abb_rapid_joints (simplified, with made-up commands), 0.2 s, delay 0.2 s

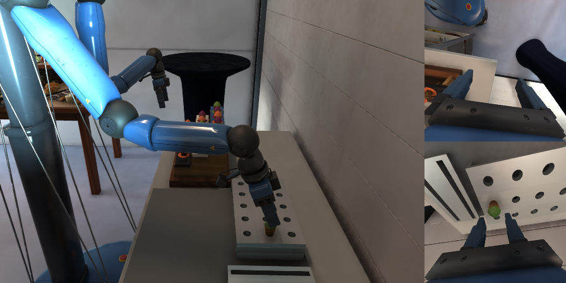R joints 17 32 63 7 -73 -18, 683 -376 129, 39 0 -92, 0 100 0, 43. L joints 53 -9 124 7 -109 -51, 283 442 148, 15 1 -99, 0 100 1, 94. Torso joints 831. Base. Camera 531 -1005 638, 0 90 -44, 100 1 1
T_ROB_R: MoveAbsJ [17.2,31.6,63.2,6.8,-73.1,-18.2], v10, fine, tool0;
T_ROB_R: g_MoveTo 42.8;
T_ROB_L: MoveAbsJ [53.0,-9.4,123.7,6.9,-108.9,-50.5], v10, fine, tool0;
T_ROB_L: g_MoveTo 94.0;
Set_torso [831.4];
Set_base [0.0,0.0,0.0];

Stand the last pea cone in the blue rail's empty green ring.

T_ROB_R: MoveAbsJ [17.1,32.3,56.4,7.0,-67.0,-18.9], v150, fine, tool0;
Set_base [0.0,0.1,0.0];
